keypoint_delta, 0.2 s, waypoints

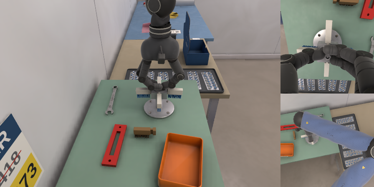R 45 382 545, 0 100 -1, -100 0 9, 2, tips 0 -16 160, 15 0 155, -15 17 162. Base. Camera 1360, -3 59 80, 100 5 0

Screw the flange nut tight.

R502501501519500510480499490t500491499i500518503m500509499 B500500500
